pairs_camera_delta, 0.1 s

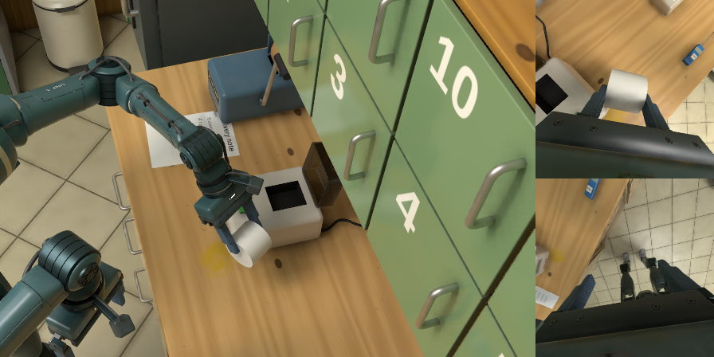R -261 229 1065, -4 60 80, -45 70 -55, 110. L -44 109 1348, 35 76 55, -63 62 -47, 58. Camera 2199, 4 -60 -80

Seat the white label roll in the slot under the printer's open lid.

R: position x=+0 y=+0 z=+0 | L: position x=+12 y=-38 z=+8 rotation rx=-0.6 ry=-6.3 rz=-12.2 grip=-5
